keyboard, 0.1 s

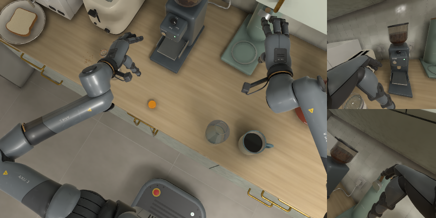R 283 857 411, 3 80 60, 6 -60 80, 96, tips 17 -13 122, 29 106 123, 6 107 125, -18 107 121. L -111 967 415, 48 86 16, 2 17 -98, 96, tips 17 13 122, 29 -106 123, 6 -107 125, -18 -107 121. Camera 1183, -2 97 23, 100 2 0

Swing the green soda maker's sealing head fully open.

L> d17 f13 s11 e1 l3
